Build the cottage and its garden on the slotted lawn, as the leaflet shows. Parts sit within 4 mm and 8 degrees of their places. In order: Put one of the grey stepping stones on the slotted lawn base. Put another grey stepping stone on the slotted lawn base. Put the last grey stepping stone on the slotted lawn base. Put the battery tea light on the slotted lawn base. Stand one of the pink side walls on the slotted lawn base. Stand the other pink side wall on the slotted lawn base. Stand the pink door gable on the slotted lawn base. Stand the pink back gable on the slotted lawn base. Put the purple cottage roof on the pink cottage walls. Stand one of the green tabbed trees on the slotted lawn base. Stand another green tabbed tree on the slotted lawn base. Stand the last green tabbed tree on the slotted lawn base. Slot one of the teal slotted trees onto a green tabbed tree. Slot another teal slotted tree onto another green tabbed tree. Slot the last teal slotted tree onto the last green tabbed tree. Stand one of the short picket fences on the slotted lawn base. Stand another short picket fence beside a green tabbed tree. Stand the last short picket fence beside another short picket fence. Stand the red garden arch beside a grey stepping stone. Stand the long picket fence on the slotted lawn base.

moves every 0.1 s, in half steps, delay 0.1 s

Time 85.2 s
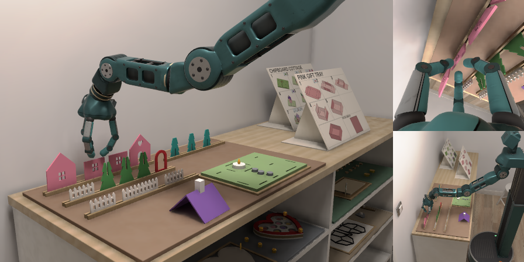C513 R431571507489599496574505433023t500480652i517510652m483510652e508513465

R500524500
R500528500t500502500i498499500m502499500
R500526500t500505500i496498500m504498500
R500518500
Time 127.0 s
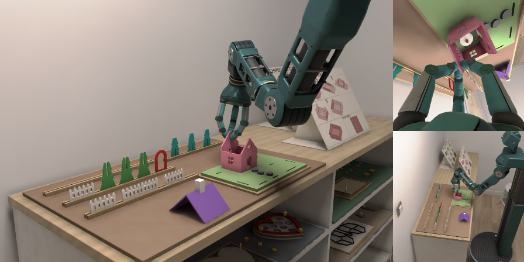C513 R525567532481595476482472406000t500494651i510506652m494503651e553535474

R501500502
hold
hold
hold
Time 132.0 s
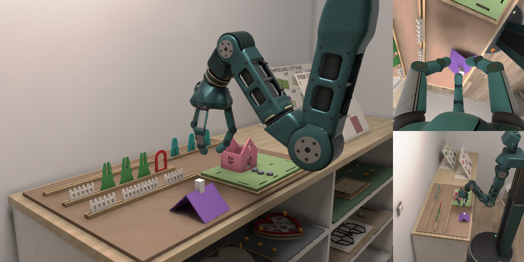C513 R507560472493600494562500421035t500474652i522513653m477513653e560548437

R479518430508472502500
R484520444506476501500
R489524462503484501500
R494524480501492502500
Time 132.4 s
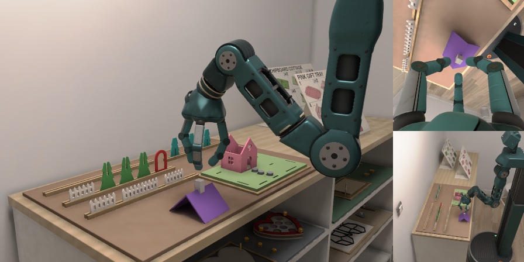C513 R503564459493600499576505435035t500474652i522513653m477513653e567549431

R497518492
R499512498
R500506500500500500500
R500504500
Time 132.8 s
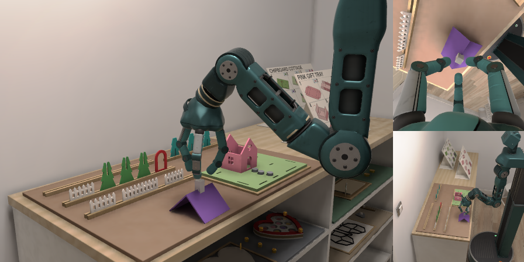C513 R502567457493600500577505437035t500474652i522513653m477513653e571549430

hold
hold
hold
R501508502
R501516502
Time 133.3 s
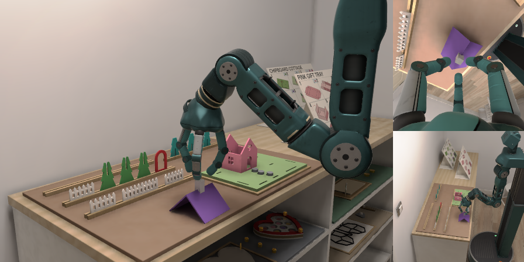C513 R502568457493600500577505437035t500474652i522513653m477513653e571549429

R501526502
R501532502t500503500i497498500m503498500
R501528502t500505500i495497500m505497500
R500518500t500505500i495497500m505497500
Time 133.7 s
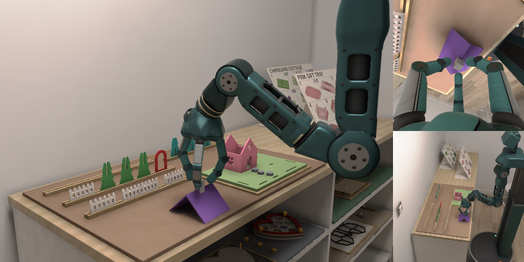C513 R502573457493600500577505437034t500474652i522513653m478513653e574549428

R500508500t500505500i495497500m505497500
Rt500505500i495497499m505497499
R500500500t500505500i495497499m505497499
Rt500505500i495497500m505497500
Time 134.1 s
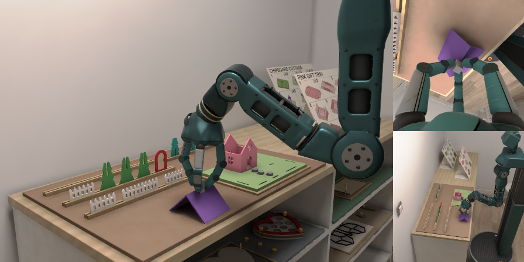C513 R503575457493600500577505437020t500481652i516509653m484509653e576549428

Rt500505500i499500500m501500500
Rt500503498i495497497m505497497
R500498500t500507496i489494493m511494493
R500486500t500511494i483490490m517490490
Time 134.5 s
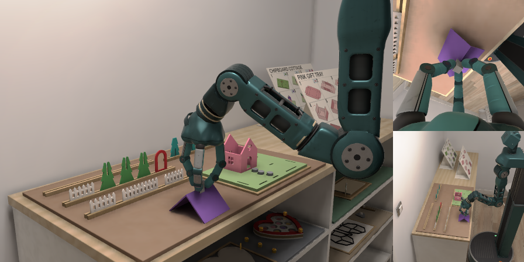C513 R502575457493600500577505437016t500484653i514508653m485508653e576549428

R501468502t500512494
R504448509500506500500
R507432517500512500500
R512426533500522500500t500510495
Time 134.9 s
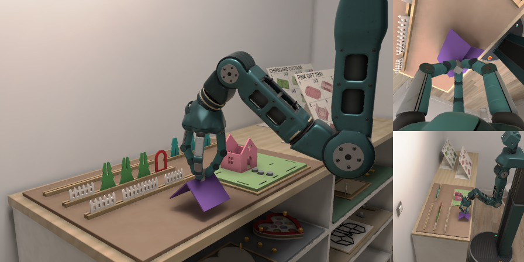C513 R503567459493600500575506435014t500486652i513508652m486508652e572549429

R517430547499532498500
R520442554499536498500
R514466542499528498500
R505488518
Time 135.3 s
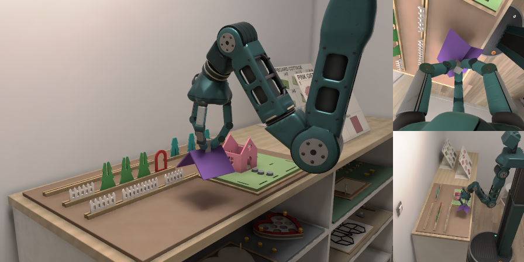C513 R507553468492600501559505420014t500486652i513508652m486508652e560549435

hold
R500500500502500499500
R500500500
hold
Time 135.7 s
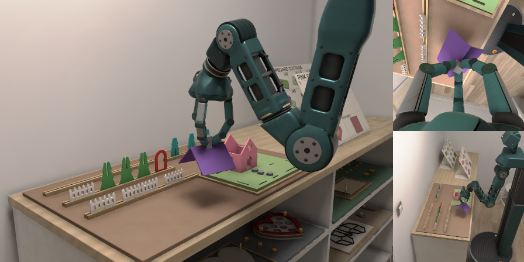C513 R507553469493600501557505418014t500486652i513508652m486508652e557548436

R500498500i483492490m517491490
R501492504500504500500
R499488510500506500500i483492490m517492490
R500492507i483492491m517492491
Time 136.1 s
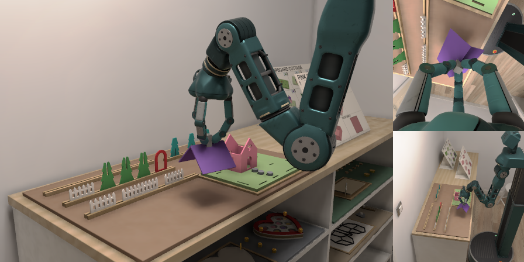C513 R507552470493600502556505417014t500486652i513508652m486508652e557548436

Ri483492491m517492491
Ri483492491m517492491
Ri483492490m517492490
Ri483492490m517492490
Ri483492490m517492490
R499500503i483492490m517492490
R498498508500504500500i483492491m517492491
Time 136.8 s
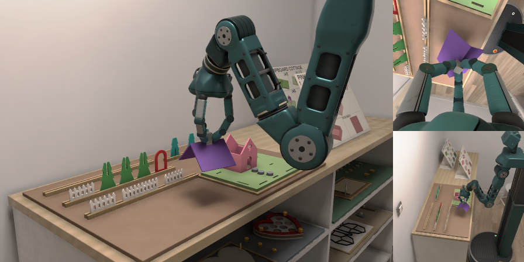C513 R507551471493600502555505416014t500486652i513508652m486508652e555548437

R498494516500510500500i483492491m517492491
R500490529501516504500i483492490m517492490
R499484542502522506500i483492490m517492490
R501476552504528509500i483492490m517492490
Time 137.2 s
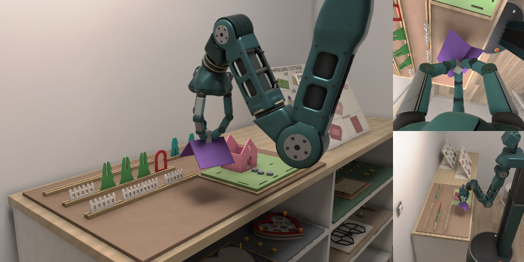C513 R507550474492600502549506413014t500486652i513508652m486508652e554547439

R504468560506534513500i483493490m517492490
R506464563506536513500i483493490m517493490
R510466565506536513500i483493490m517493490
R515472565505536511500i483493491m517493491
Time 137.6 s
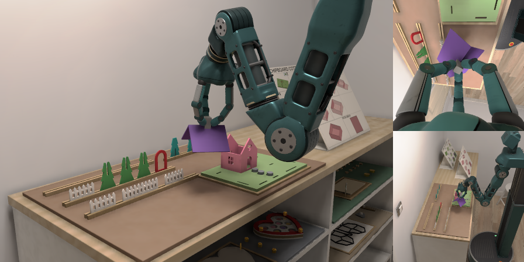C513 R508544486485599508527512404014t500486652i513508652m486508652e549545445

R519474564504538509500i483493491m517493491
R522478565504538509500i482493491m517493491
R524482564503538508500i482493490m517493491
R527486561502538506500i482493490m518493491
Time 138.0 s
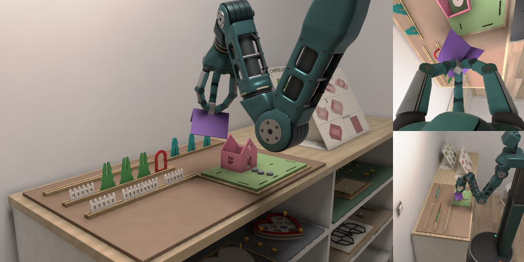C513 R511539499481597514502515401014t500486652i513508652m486508652e546543452

R530490559501538504500i482493490m518493491
R534500557498540504500i482493490m518493491
R535508556497540502500i482493490m518493490
R535518551494538499500i482493490m518493490
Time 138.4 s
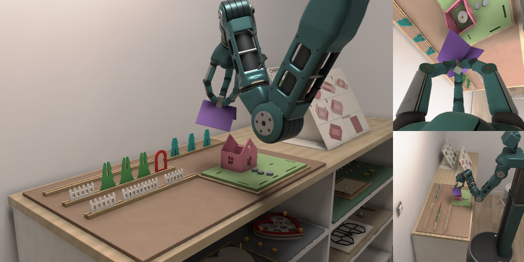C513 R518536514482596520470514406014t500486652i513508652m486508652e545540459

R535528544492536496500i482493490m518493490
R535544534488536493500i482493490m518493490
R533556528486534490500i482493490m518493490
R528560517485526488500i482493490m518493490
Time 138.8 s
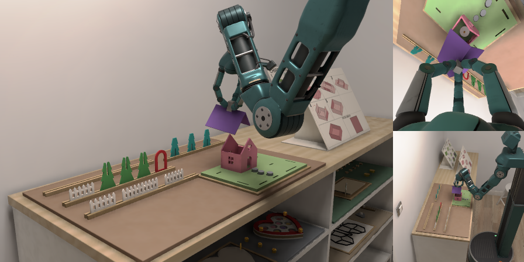C513 R525541522488597519448510415014t500486652i513508652m486508652e546539464

R523556506485518488500i482494490m518493490
R513546498490512492500i482494490m518493490
R508534497494508494500i482494490m518494490
R503520498i482494490m518494490
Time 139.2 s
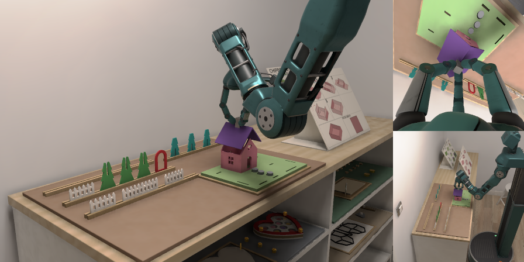C513 R531555525499600509434506425014t500486652i513508652m486508652e548540463

R502512499i482494490m518494490
Ri482494490m518494490
R500504500i482494490m518494490
Ri482494490m518494490
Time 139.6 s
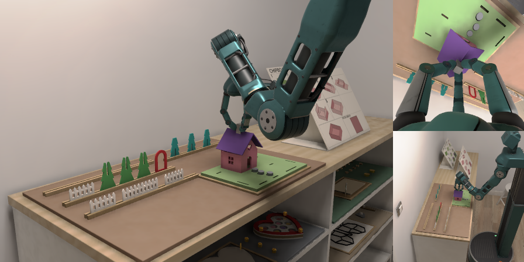C513 R532558525500600507433505426014t500486652i513508652m486508652e549540462

Ri482494490m518494490
Ri481494490m518494490
Rt500509495i481494490m518494490
Ri481494490m518494490
R501502497i481494490m518494490
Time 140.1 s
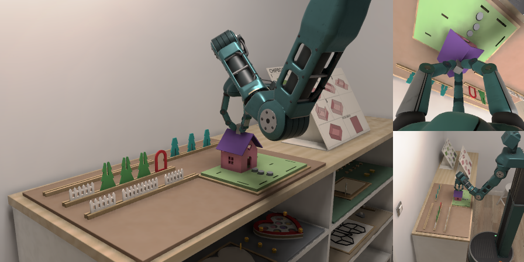C513 R532558525500600507433506426014t500486651i513508652m486508652e549540462

R499504496i481494490m518494491
R499506498500498500500i481494490m518494491
R500506500t500509496i481494490m518494491
R500508500i481494490m519494490
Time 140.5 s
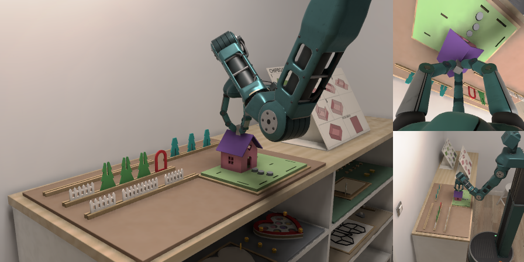C513 R532559524500600507433506426014t500486651i513508652m486508652e549541462

R500508500i481494490m519494490
R499508498i481494490m519494490
R501506497i481494490m518494491
R500504500i481494490m518494491
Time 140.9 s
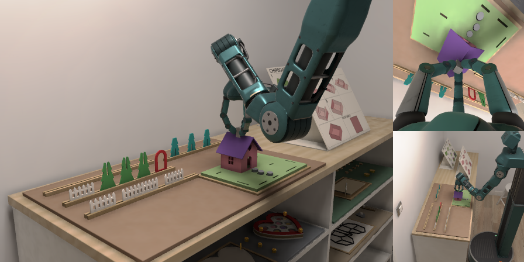C513 R532561524500600507433506426014t500486651i513508652m486508652e549541461

R500502500i481494490m518494491
Ri481494490m518494491
Ri481494490m518494491
Rt500507497i486495493m514495493
R500500500t500502499i495498498m505498498
Rt500499500i501500500m499500500
R500500500t500499500
Rt500498500i501501500m499501500
Rt500498500i502501500m498501500
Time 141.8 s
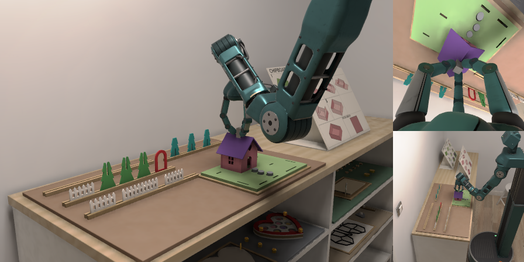C513 R532561524500600507433505426018t500483652i515509652m484509652e550541461

Rt500495500i505503500m496502500
Rt500495500m496502500
hold
R500494500
R500482500t500499500
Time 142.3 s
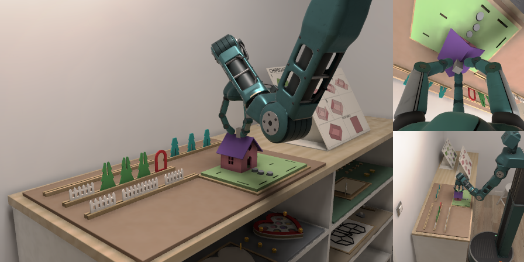C513 R532561524500600507433505426027t500478652i519511652m481511652e550541461

R494472499
R483468492500498500500
R466470485500494500500
R442476474502488499500
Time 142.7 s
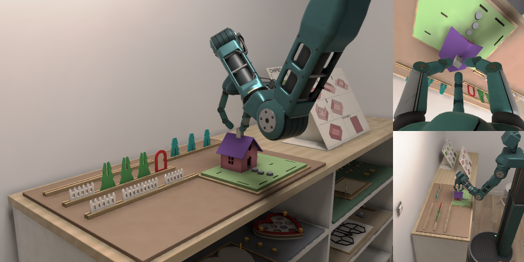C513 R530556523500600507434506425029t500477652i520511652m480512652e547540463

R422484466504482499500t500503500i498499500m502499500
R406488460506480501500t500502500i496498499m504498499
R399492457503480501500t500499500i500500501m501500500
R398496456500480500500t500501500i498499499m502499499
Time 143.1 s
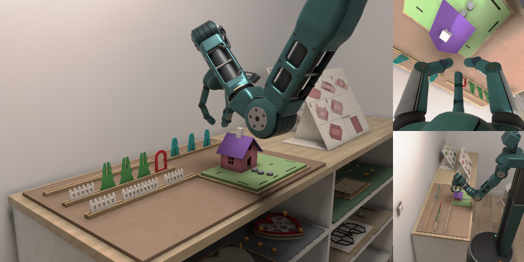C513 R517552518500600510441508419027t500479652i519511652m481511652e540538460

R397498454498480501500t500506498i493496497m508496497
R395502455496482501500t500502500i499500500m500500501
R396504457493484500500t500502499i496497499m504498499
R396506457490488499500t500498502i503502502m496502502
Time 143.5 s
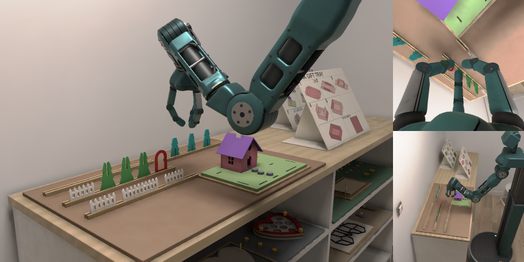C513 R495551509498600510454508412017t500482651i515508651m486508651e529534457

R396508457489488498500t500498501
R396512457492486498500m497502501
R398516456496484501500
R398520456498484501500
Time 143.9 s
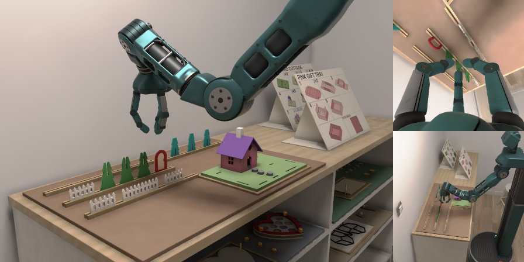C513 R470553499500600502464502407023t500480652i517510652m483510653e516526455

R402524458498484501500
R412532463498484501500
R429536470498488501500
R457538483498492501500
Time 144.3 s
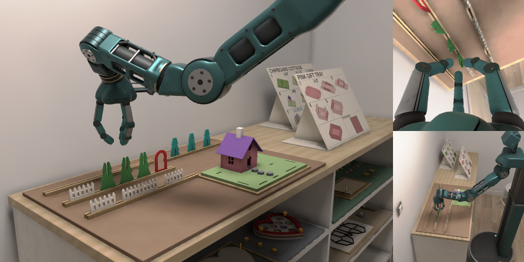C513 R451558490500600501474501403023t500480652i517510653m483510652e505516452

R481534493
R494524499
R500512500
R500504500
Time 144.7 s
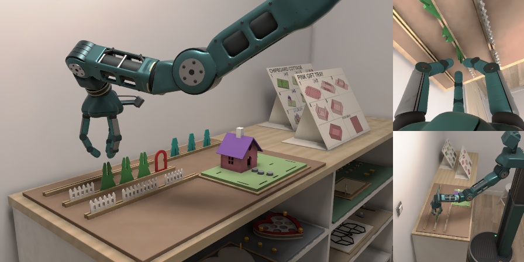C513 R443566487500600500479500402023t500480652i517510653m483510652e502513451

R500502500
hold
hold
R500508500
R502518499
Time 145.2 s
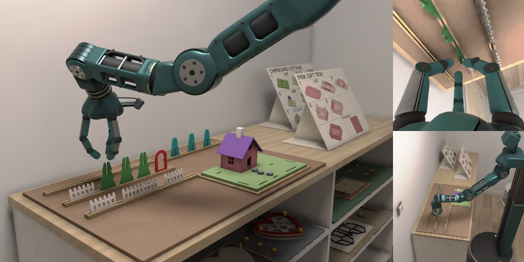C513 R443566487500600500479500402023t500480652i517510653m483510652e502513451

R501528497500498500500
R501534497t500502500i497498500m502499500
R500530500t500505500i495497500m504498500
R500520500m504498500
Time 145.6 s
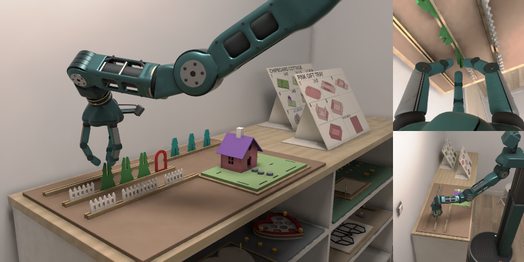C513 R443571487500600500480500402023t500480652i517510653m483510652e502513450

R500508500t500505500i495497500m504497500
R500502500t500505500i495497500m505497500
Rt500504500i495497500
Rt500505500i497498500m505497500
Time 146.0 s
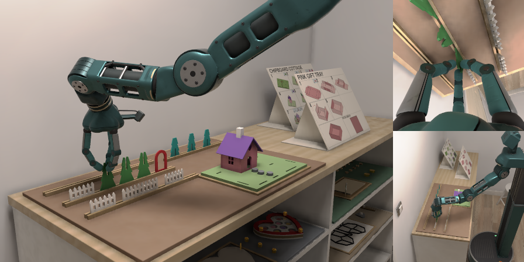C513 R443574487500600500480500402010t500487652i511506653m488507653e502513450

Rt500503498i494497496m505497497
Rt500508495i486492491m512493492
R500500500t500513492i479488485m518490487
R500492500t500514492m518490487
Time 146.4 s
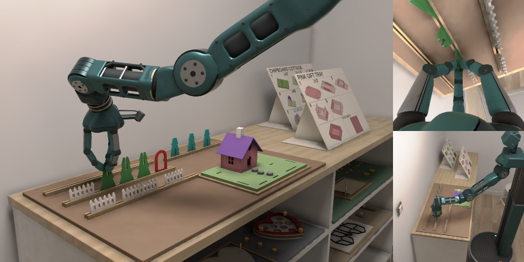C513 R443574487500600500480500402004t500490652i510505653m491505652e503513450

R500480500
R501462502m516491489
R508446504
R525430512
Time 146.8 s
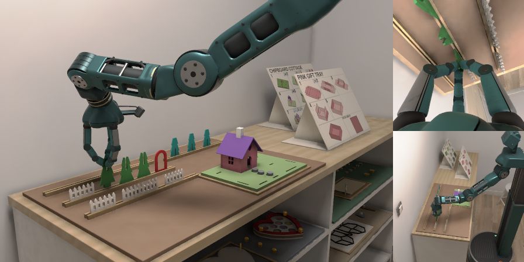C513 R443570487500600500480500402001t500492650i509505652m493504650e503514450

R544418519
R564422527499500498500
R579432531
R587446536
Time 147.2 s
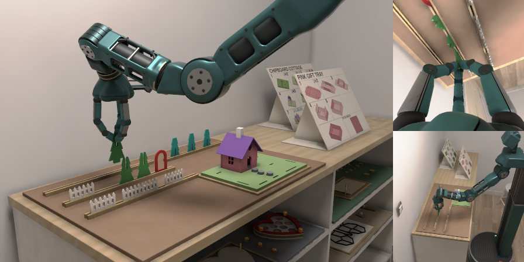C513 R451554490499600500480500402001t500492650i509505652m493504650e507518452

R592456539
R594464540504498499500
R597470541509494503500
R599476539511494502500
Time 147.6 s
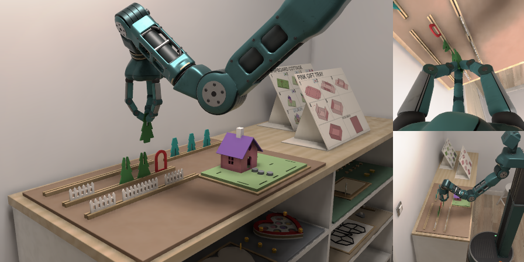C513 R471544498499600501480501402001t500492650i509505652m493504650e516525457

R599478539512496499500
R599482539509498499500
R600488541506500498500
R601492543505500497500
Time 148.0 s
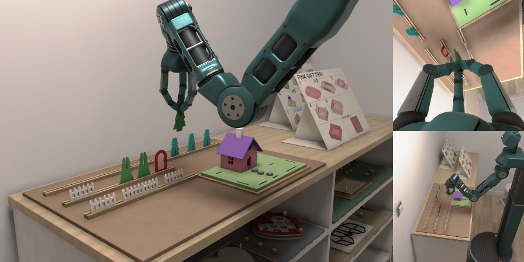C513 R489540505498600508483508402001t500492650i509505652m493504650e527532459

R601492543504500495500
R601494543499502496500
R600498541498504497500
R600502541497504495500
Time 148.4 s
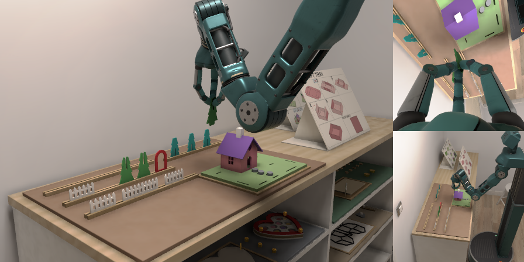C513 R514538515500599510483510402001t500492650i509505652m493504650e538536464

R600504544494502494500
R600508544491502497500
R598512542488504496500
R593518541486504497500
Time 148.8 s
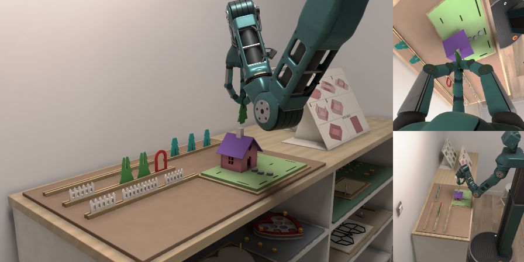C513 R536539524502600506481506402001t500492650i509505652m493504650e548536470

R582522536487504499500
R564528527492502498500
R543536517
R522554507
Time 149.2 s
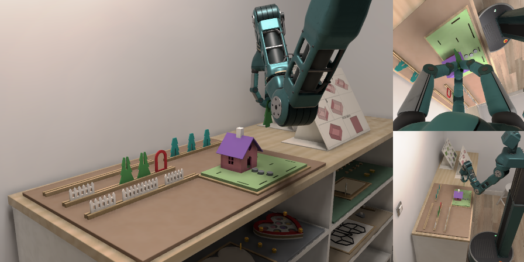C513 R553543531503600496479497402001t500492650i509505652m493504650e558536475

R506572501
R500584500
R497584499
R500568500
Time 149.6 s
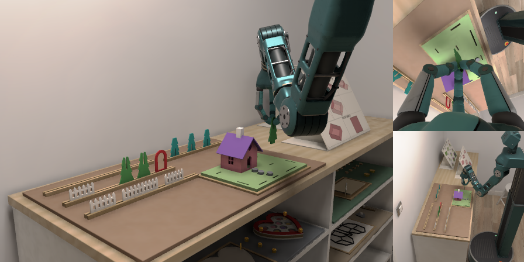C513 R556555532504600496479497402001t500492650i509505652m493504650e561541467

R500548500
R500528500
R499516498
hold
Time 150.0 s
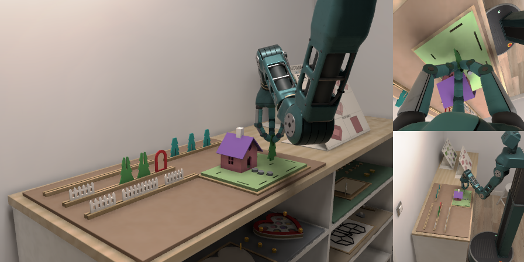C513 R556569532504600496479497402001t500492650i509505652m493504650e562543461

R500502500
hold
hold
R500502500
R500506500500502500500
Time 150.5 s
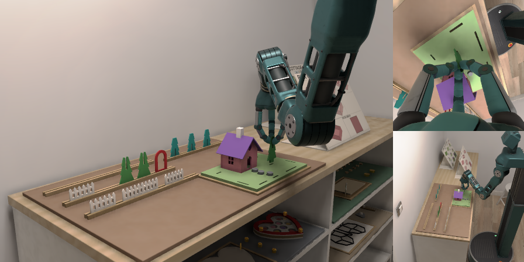C513 R556570532504600496479497402001t500492650i509505652m493504650e563543460

R502510499
R502510499
R500510500
R500510500
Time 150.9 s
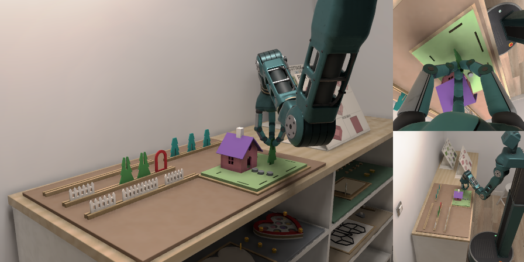C513 R556571532504600496478497402001t500492650i509505652m493504650e563544460

R500512500
R500510500
R500508500
hold
